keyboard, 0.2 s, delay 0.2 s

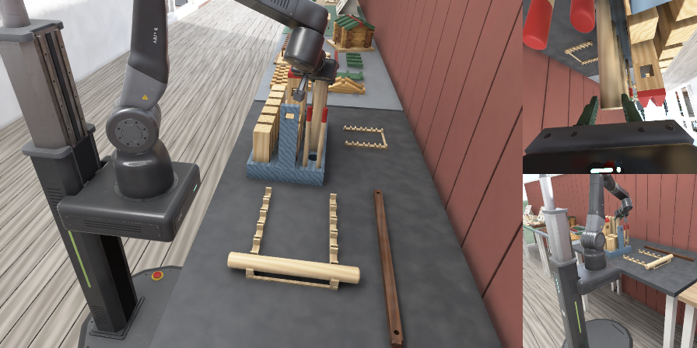R 176 356 1015, 35 56 75, -90 0 43, 42. Base. Camera 1454, 1 56 83, 100 -1 0

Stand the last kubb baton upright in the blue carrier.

> d1 r19 s12 k1 e2 j2
